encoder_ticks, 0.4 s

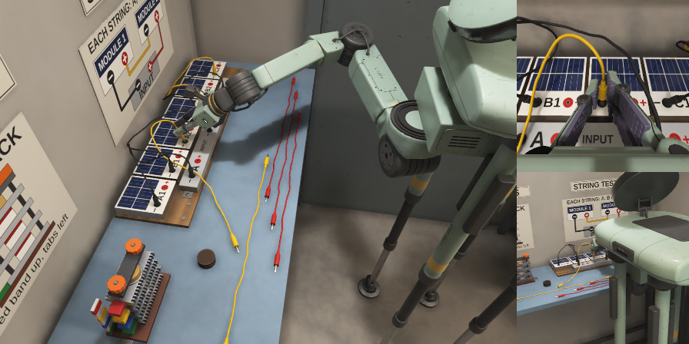R joints 74 104 -84 119 -117 59 62, 820 -101 82, 76 -4 -65, -6 -100 0, 12. Torso joints 574. Camera 499 699 806, 8 -67 -74, -99 -12 -1
2886,3236,1090,3398,722,2715,2749,12,574

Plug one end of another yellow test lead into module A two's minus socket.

2881,3253,1102,3377,811,2740,2705,2,574
